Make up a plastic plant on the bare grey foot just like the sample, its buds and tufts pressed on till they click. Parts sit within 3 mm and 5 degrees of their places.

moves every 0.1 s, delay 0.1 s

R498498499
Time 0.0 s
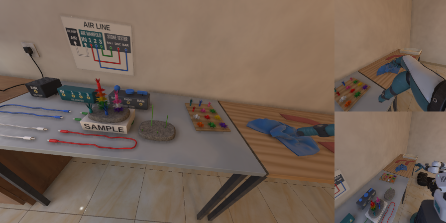C535 R583529291506564577591466522096t515488623i521606624m504606625r487607622l472604602e618525203 E478517

R498497499
R499493498e504498503
R499488497501500500500e505491503
R499483497e506483503
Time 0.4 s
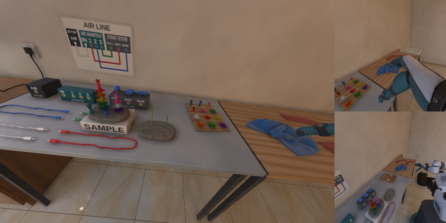C534 R583528292506564577591466522096t515488623i521606624m504606625r487607622l472604602e617526203 E478517

R499480497e506476503
R498476498e505470501
R498472498e502466498
R498469498e500463495
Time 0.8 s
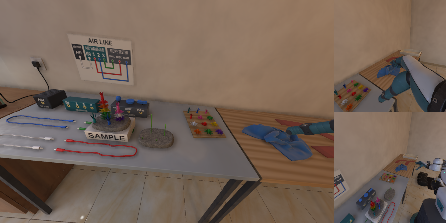C532 R581531297505563577591466522096t515488623i521606624m504606625r487607622l472604602e616527208 E478517

R498471499e501465497
R498474499e503468500
R498476500e504470502
R498475500e503469501
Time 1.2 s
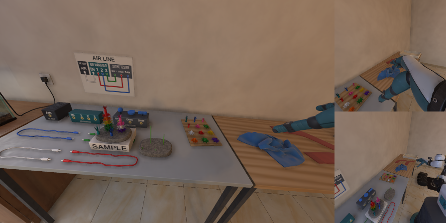C529 R578532304505563577591466522096t515488623i521606624m504606625r487607622l472604602e612524212 E478517

R498476500e503469502
R497476499e503469501
R498477499e503470502
R498476500e502469501
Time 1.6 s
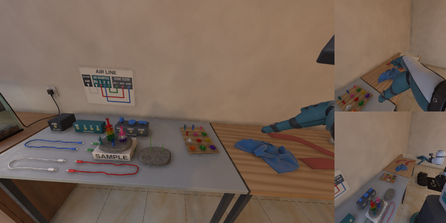C526 R575535310504563577591466523096t515488623i521606624m504606625r487607622l472604602e610522217 E478517

R498476500e502470501
R497476500e502471501
R497475500e501470501
R497476501e502470502
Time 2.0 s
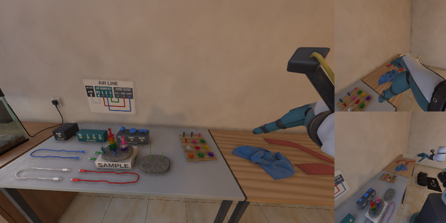C524 R573537315504563577591466523096t515488623i521606624m504606625r487607622l472604602e607520221 E478517

R497475501e501470502
R497476501e502472502
R498475501e501472501
R497477501e502473502
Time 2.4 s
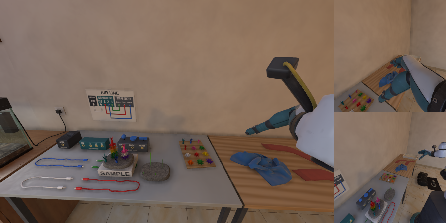C522 R571538320504563577591466523096t515488623i521606624m504606625r487607622l472604602e604517225 E478517

R497476501e502473502
R497476501e502473502
R498476501e502474502
R497477501e502475503
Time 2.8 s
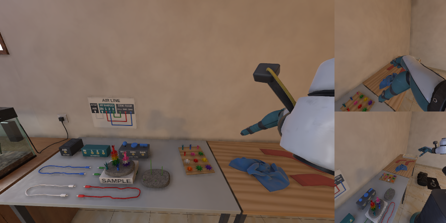C521 R569539324504563577591466523096t515488623i521606624m504606625r487607622l472604602e601515228 E478517

R497478501e503476503
R497477501e502475503
R497476501e502475503
R497476501e503475504
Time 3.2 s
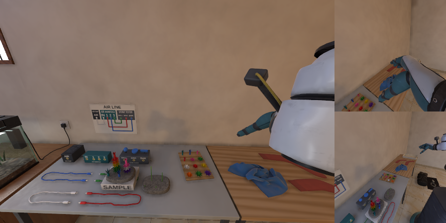C519 R568540327504563578591466523096t515488623i521606624m504606625r487607622l472604602e599513230 E478517

R497476501e503475505
R497478502e505475506
R497481502499500500500e506477508
R497486501e506484508
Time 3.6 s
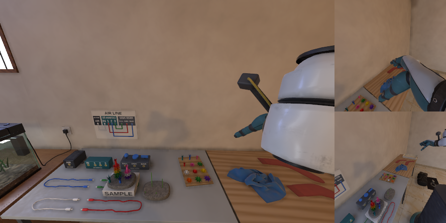C518 R567542330504563578591466523096t515488623i521606624m504606625r487607622l472604602e597512232 E478517

R497491501e505491505
R497496501
hold
hold
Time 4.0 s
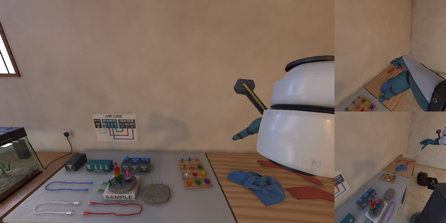C518 R567544330504564577591466523096t515488623i521606624m504606625r487607622l472604602e597510235 E478517

hold
hold
hold
B500499501
B499495506
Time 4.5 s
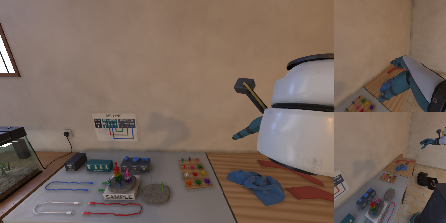C518 R567543330504564577591466523096t515488623i521606624m504606625r487607622l472604602e597510234 E478517

B498490513
B497484520
B497479526
B496473532
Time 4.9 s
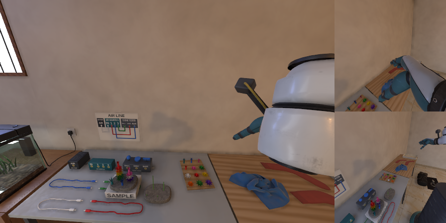C518 R567543330504564577591466523096t515488623i521606624m504606625r487607622l472604602e600511235 E478517

B495468539
B494465544
B494462547
B494459551
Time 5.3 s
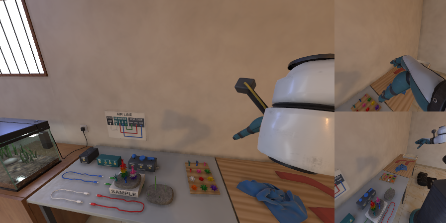C518 R567543331504564577591466523096t515488623i521606624m504606625r487607622l472604602e598511235 E478517

R498498501 B495457553
B494456555
B494455555
B494455555
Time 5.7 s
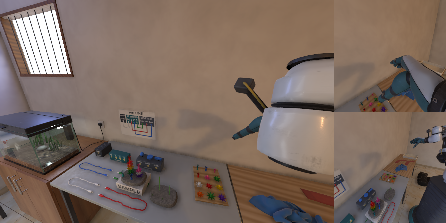C518 R567543331504564577591466523096t515488623i521606624m504606625r487607622l472604602e598511235 E478517

B494456553
B494458552
B494462548
B495465544
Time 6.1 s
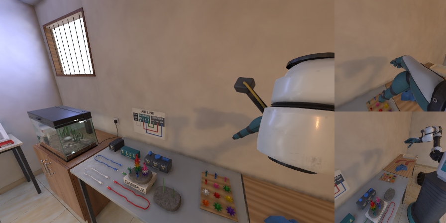C518 R567543330504564577591466523096t515488623i521606624m504606625r487607622l472604602e596510234 E478517

B495468539
B496473533
B497478527
B497484521
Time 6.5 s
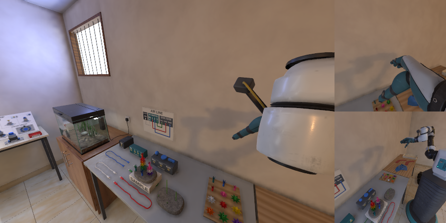C518 R566543330504564577591466523096t515488623i521606624m504606625r487607622l472604602e596510233 E478517

B498489514
B499495506
hold
hold
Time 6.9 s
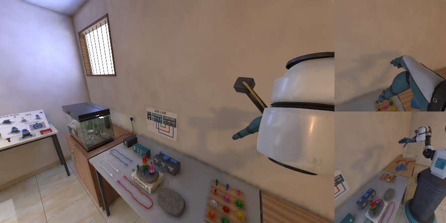C518 R566543330504564577591466523096t515488623i521606624m504606625r487607622l472604602e595510233 E478517

hold
hold
hold
E497505
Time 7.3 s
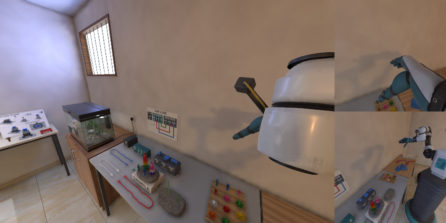C518 R567543330504564577591466523096t515488623i521606624m504606625r487607622l472604602e598511234 E478517

E486526
E470558
E454589
E445606
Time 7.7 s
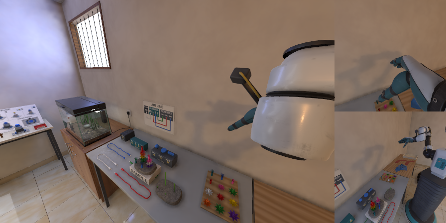C523 R562541333500564577590466528096t515488623i521606624m504606625r487607622l472604602e597509238 E475522

E446602
E459579
hold
hold
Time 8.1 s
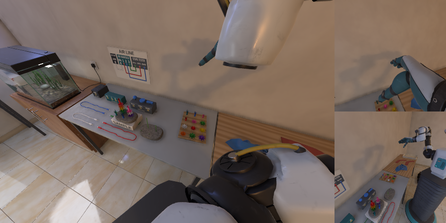C547 R538533345483564575582466547096t515488623i521606624m504606625r487607622l472604602e593500260 E463546

hold
hold
hold
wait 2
Rm500499500
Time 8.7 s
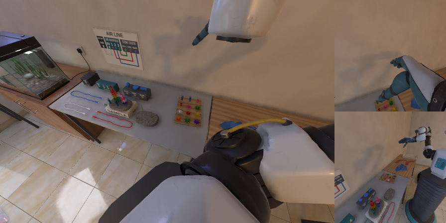C551 R534531347481564575580466550096t515488623i521606624m504606625r487607622l472604602e592499264 E460551

Ri498500500m500488501r500494501l500499500
Ri496500500m500457488r500467498l502482507
Ri495500500m502442464r502439474l505451500
Rm502457455r502445453l507438474
Ri498500500m502481466r504470452l505457455
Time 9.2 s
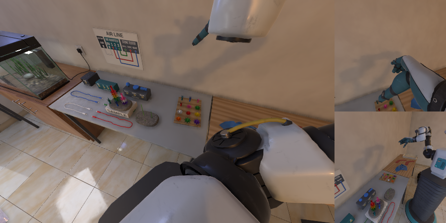C551 R534531347481564575580466550081t515488623i517606624m504562612r486569617l473582609e592499264 E460551

Rr502495472l503486462
Rm500498493r500499489l501500480
Rm500500495r500500495
Rl501500496
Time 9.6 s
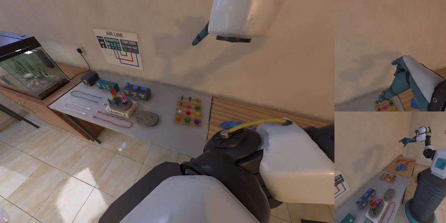C551 R534531347481564575580466550072t515488623i515605624m506543578r490541569l478539563e592499264 E460551

R496500500500500501500
R493502502499499502500
R490505503497499504500
R486507505496498506500
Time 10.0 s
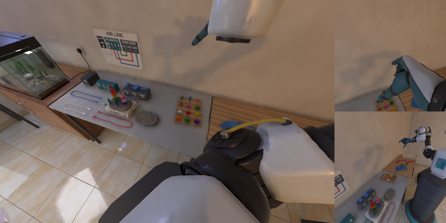C551 R533532347480564574580467550072t515488623i515606624m506544574r490540566l479539560e591499265 E460551

R483510507495498509500
R480513508494497511500
R477517508493497514500
R475519509491498516500
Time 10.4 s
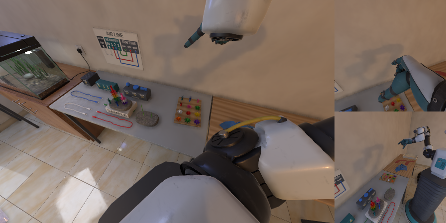C551 R528536349471566570582479554072t515488623i515606624m506544574r490540566l479539560e591498270 E460551

R472522509489498518500
R470525509487499520500
R468528508486501522500
R467530508484503524500
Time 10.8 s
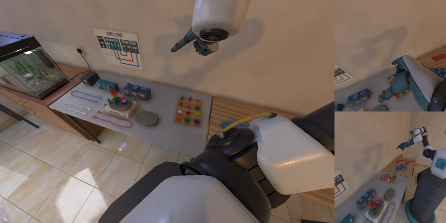C551 R518545352453565560582506557072t515488623i515606624m506544574r490540566l479539560e590500281 E460551

R467532507482505525500
R467534506479507527500
R467536506477510528500
R467538506475513529500
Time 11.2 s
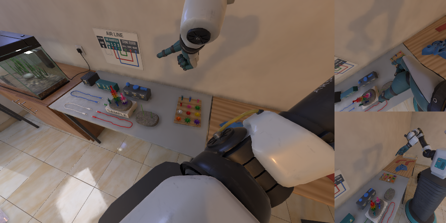C551 R505557355436559549577546546072t515488623i515606624m506544574r490540566l479539560e587503295 E460551

R469540505473516529500
R471542505471520530500
R475544505469524529500
R479546506467527528500
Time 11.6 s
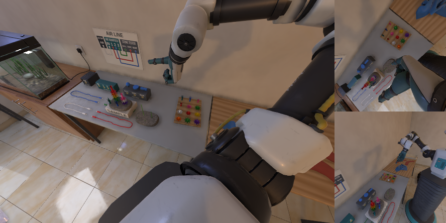C552 R493573357424547545556582508072t515488623i515606624m506544574r490540566l479539560e585513309 E460551

R482549506465531527500
R487551507463534525500
R493555507462538523500
R498557507460541522500
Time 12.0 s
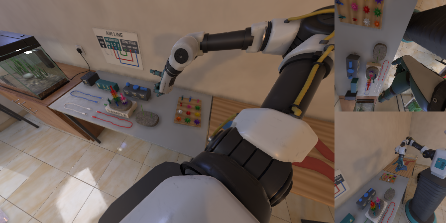C552 R487592360428543555515586452072t515488623i515606624m506544574r490540566l479539560e585530320 E460551

R500559505458545524500
R499552504459546526500
R497540504461546529500
R495524506465545531500
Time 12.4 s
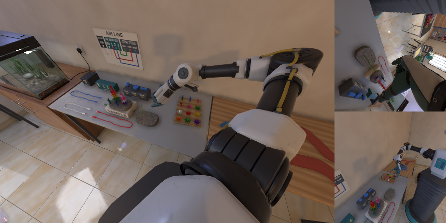C552 R487614363448556564454545423072t515488623i515606624m506544574r490540566l479539560e589551322 E460551

R495511510469544532500
R496501514472543531500
R499495517474542529500
R503493518476540527500
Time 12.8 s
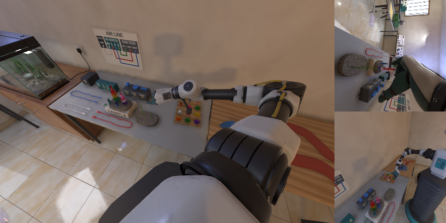C552 R487622367461566564410486459072t515488623i515606624m506544574r490540566l479539560e594571315 E460551

R507493518477539526500
R512494517477537526500
R516497516478537526500
R519500513478536525500
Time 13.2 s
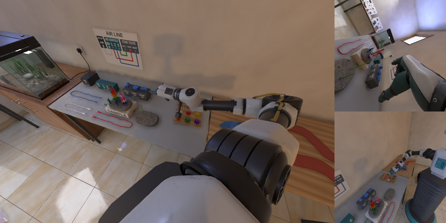C552 R491620374469575558415450518072t515488623i515606624m506544574r490540566l479539560e596580309 E460551

R522504510479536524500
R525506508480534523500
R527509505481534522500e501515485
R528511502482532520500
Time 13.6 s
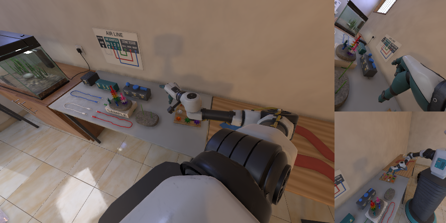C552 R500623378469581550456441568072t515488623i515606624m506544574r490540566l479539560e597589302 E460551

R528513499483532519500
R528514496484531517500
R527516492485530516500
R526516489486528513500
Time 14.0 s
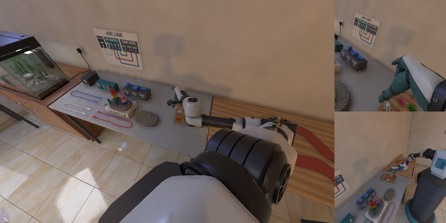C552 R512629378467584544505455589072t515488623i515606624m506544574r490540566l479539560e597595296 E460551

R524516488488526512500
R523515487489525511500
R521514486490523509500
R519514484490522508500
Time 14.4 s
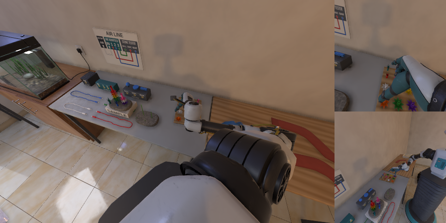C552 R522636373467585541543475586072t515488623i515606624m506544574r490540566l479539560e597600291 E460551

R517513484491520506500
R515511484492518505500
R513509486493516504500
R511509487494514504500
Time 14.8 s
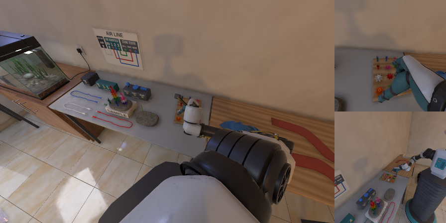C551 R530641367470587540567490573072t515488623i515606624m506544574r490540566l479539560e595605286 E460551

R509507488495512503500
R507506490496509502500
R505503492497507501500
R503503494498505501500
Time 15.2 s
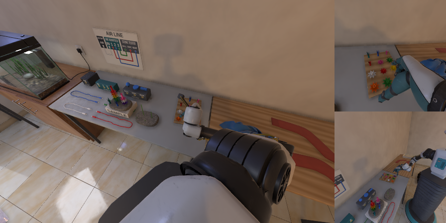C551 R535645362472588538579498561072t515488623i515606624m506544574r490540566l479539560e595606284 E460551

hold
R499500499499501500500
hold
hold
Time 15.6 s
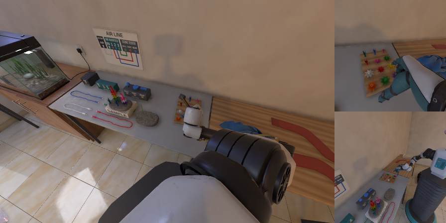C551 R536646361473588538582500558072t515488623i515606624m506544574r490540566l479539560e595606284 E460551

hold
hold
R497499500
R495499500
hold
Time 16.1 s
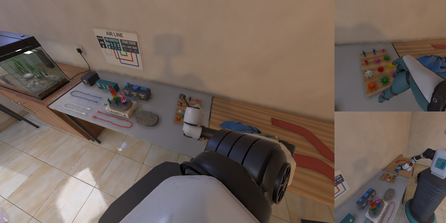C551 R536646361473589538582500558072t515488623i515606624m506544574r490540566l479539560e595605284 E460551

hold
hold
R500503500t500503501i500497501
R502507501501499499500t500512501i500489501
